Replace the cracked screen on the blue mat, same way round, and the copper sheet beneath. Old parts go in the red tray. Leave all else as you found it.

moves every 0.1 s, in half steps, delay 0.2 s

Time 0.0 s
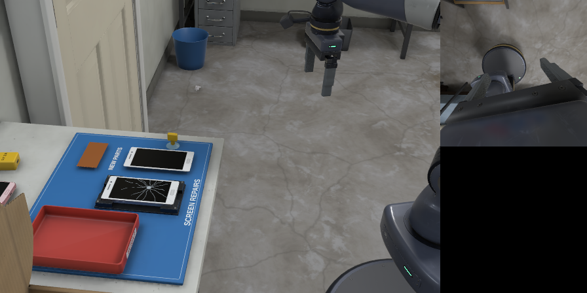C535 R558652533500600500479500598110e632590492

hold
B504500500
B514498500
B527496500
B539495500
B550494500
B556493500
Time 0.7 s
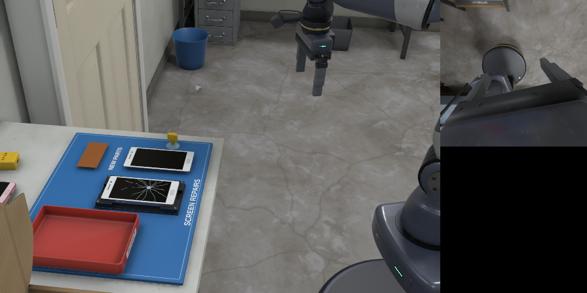C535 R548652532500600500479500598110e622590491

B561492500
B561492500
B558493500
B552494499
B543495499
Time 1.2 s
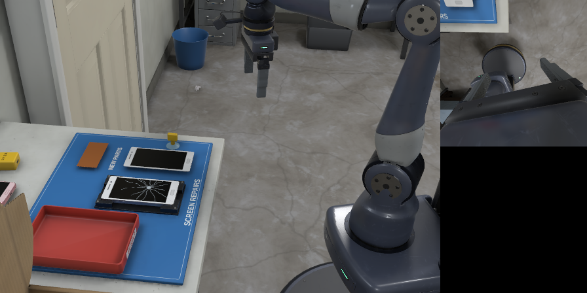C535 R515652530500600500479500598110e589590489

B533495500
B521497500
hold
hold
hold
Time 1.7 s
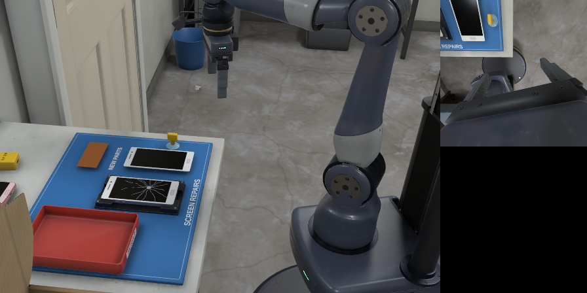C535 R499652529501600500480500598110e574590487

hold
hold
hold
R497500499500500500460
R483508492500504500460
R465516485500510500460
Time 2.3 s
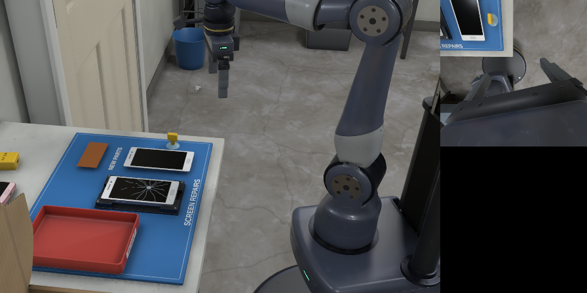C535 R500652529500600500480500598110e574590488

R447522479500514500460
R434530474500516500460
R427538469499518503460
R425546468499520503462
R439550475500518500500
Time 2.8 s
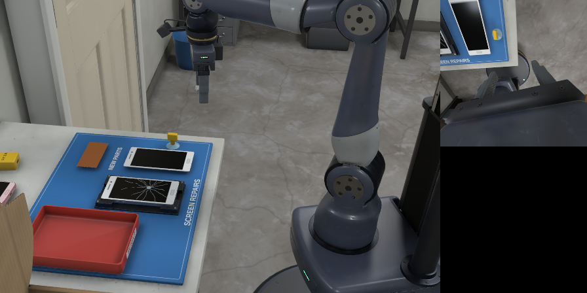C535 R487658523501600500491500600067e563591491

R454554481500516500500
R473546488499514503500
R486536493499510503500
R495518498500504500500
hold
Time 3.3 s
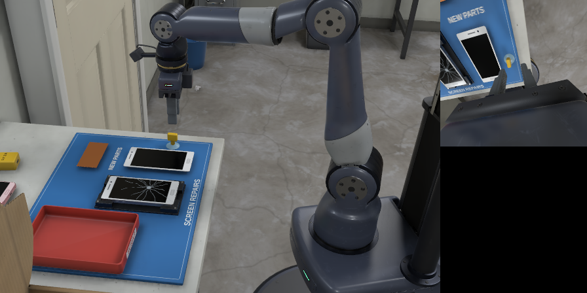C535 R474671518500600500506500600034e553593493

hold
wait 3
R503498501
hold
hold
hold
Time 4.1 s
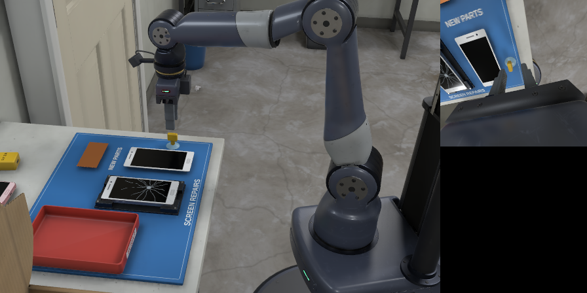C535 R474673518500600500507500600034e553594493

R504508489499500503500
R508518479500500504500
R507532482501498506500
R504542489501498506500
R502538495
R500528500
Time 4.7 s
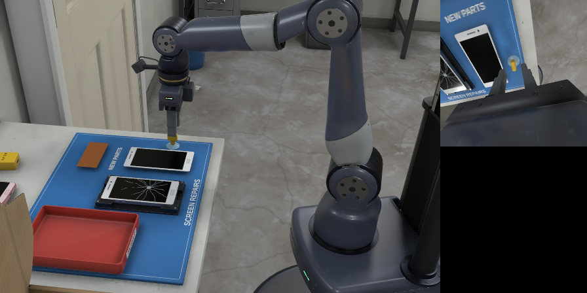C535 R475677515497600500507500600034e555593492

R500514500
hold
hold
R501498502500500500466
hold
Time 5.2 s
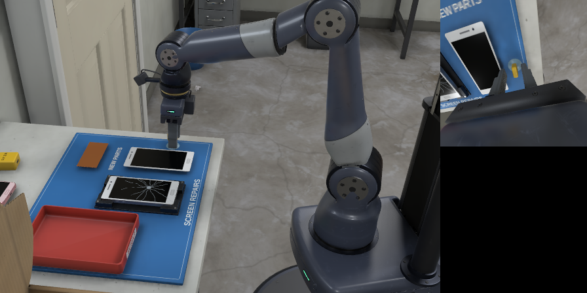C535 R475683514496600500506500600034e554593492

hold
hold
hold
hold
hold
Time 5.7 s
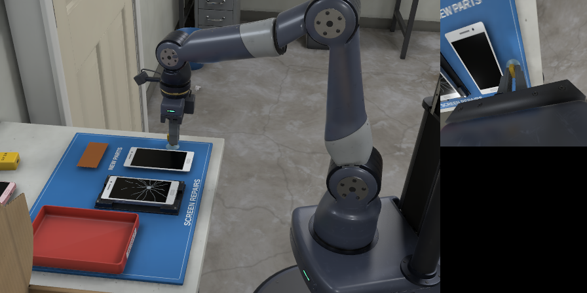C535 R475683514496600500506500600009e554593492

hold
R502484499
R501468497
R497454484
R491450465500502496500
R483466436
R476488410498502496500
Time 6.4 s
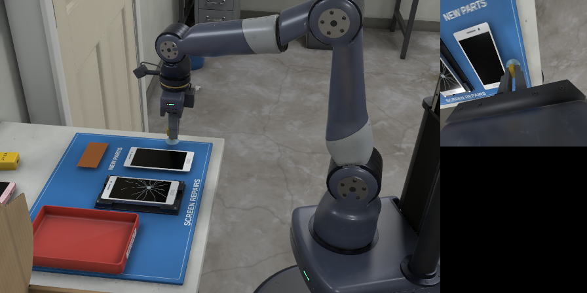C535 R474676511496600500506500600009e556593491

R473496398498502496500
R472498392498502496500
R471500395499502498500
R472502401498504501500
R476506416
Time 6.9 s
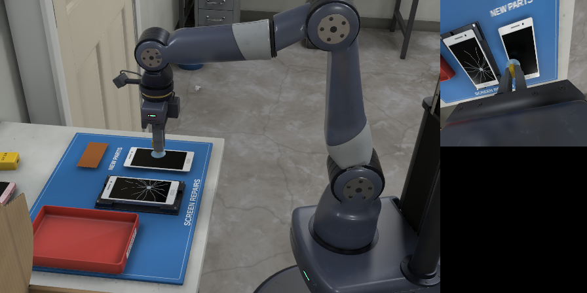C535 R467672486500600501509499600009e549594485

R483512436
R489518461
R496524482
R500520496
R501512502
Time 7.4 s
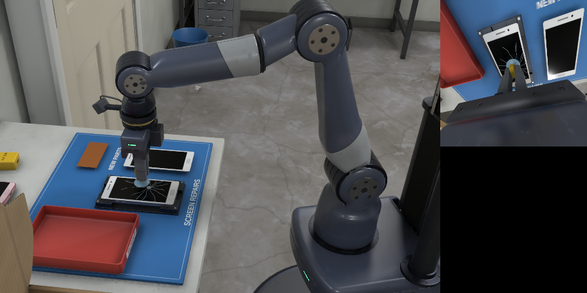C535 R462676468500600500510500599009e544596481

R501506502
R501504502
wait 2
R501496502
R500484500
R493470490
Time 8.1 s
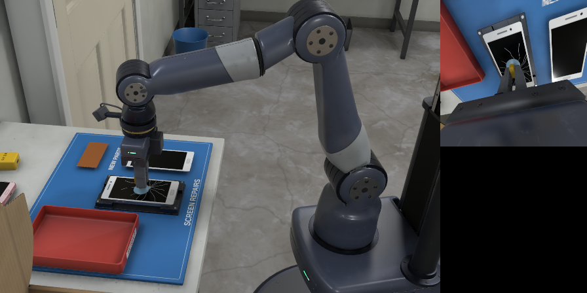C535 R462678468499600500510500599009e544596481

R486464478500502500500
R470472456
R456486439
R448496427
R446498421500502500500
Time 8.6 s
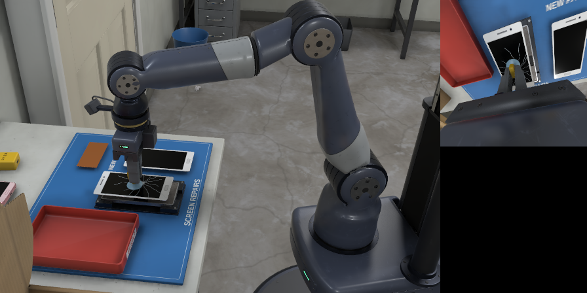C535 R457672461500600500511500599009e538599477

R447498423
R448498427
R457500438
R466504454
R478508470
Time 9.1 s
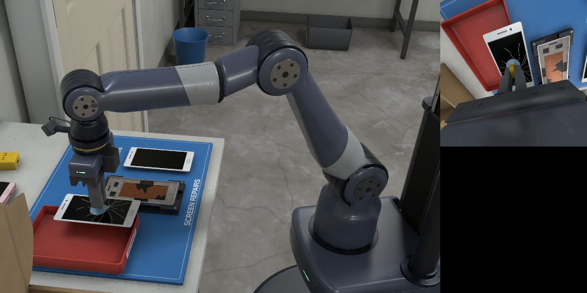C535 R443672440500600501512499599009e522611467

R487510481
R497506493
hold
hold
hold
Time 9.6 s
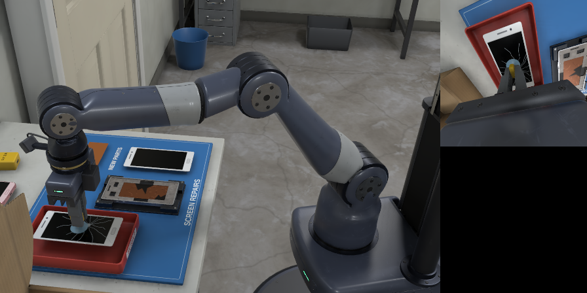C535 R438674433500600500512500599009e518615464

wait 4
R501512502
R501526502
R501532502
R503526501498502501500
R503518503
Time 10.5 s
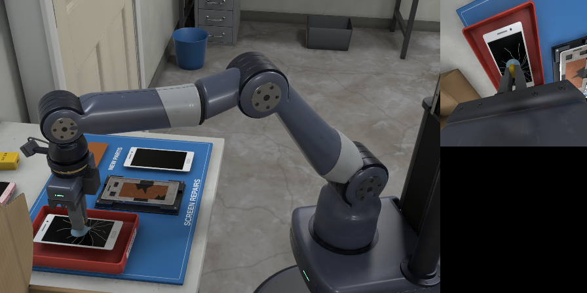C535 R438678433500600500512500599009e517616464

R501508502499500503500
R503502501501500513500
R506498499504500524500
R507498501506500533500
R505496502505500535500
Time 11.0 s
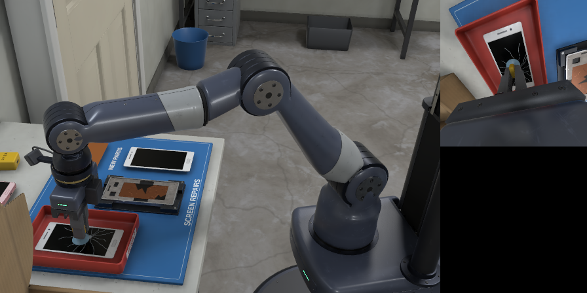C535 R438681433494600500513501599009e522611464

R505488502502500523500
R503478503
R508464509499500494500
R519456522498500486500
R535466546497498479500
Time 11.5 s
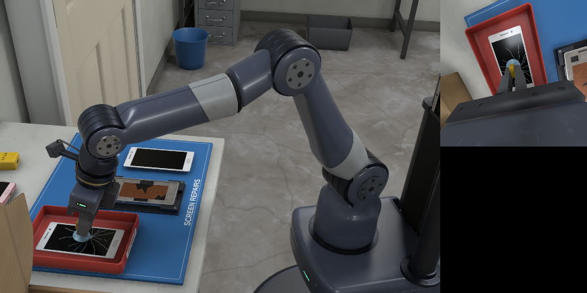C535 R439678434475597503512500599009e531605466

R551484567498498475500
R560494581498500475500
R564496586498500477500
R562500586498498486500
R555502581499498494500
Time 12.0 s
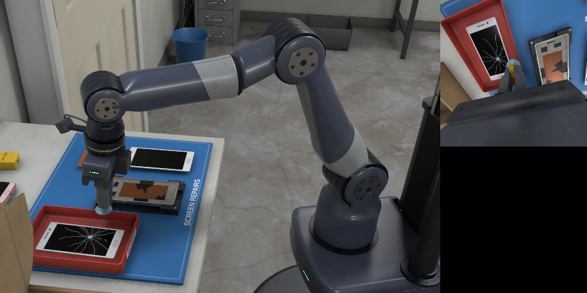C535 R451672449495600500512500599009e536601475

R544510566
R533520551
R518526527
R507526512
R502520504
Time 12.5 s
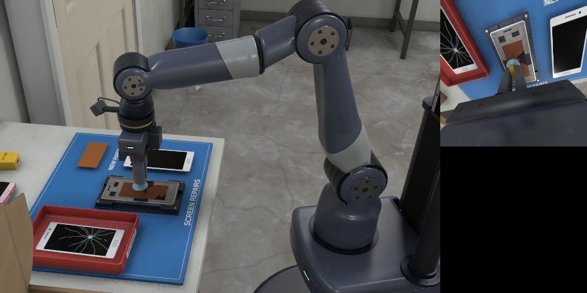C535 R463675467500600500511500599009e545596481

R501514502
R500508500
hold
R500504500
hold
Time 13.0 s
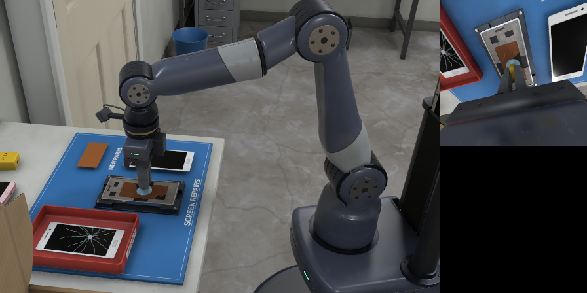C535 R464679468500600500511500599009e545596481

hold
R500494500
R499484498
R493470490
R483462477
R468472457500502500500
R456488439
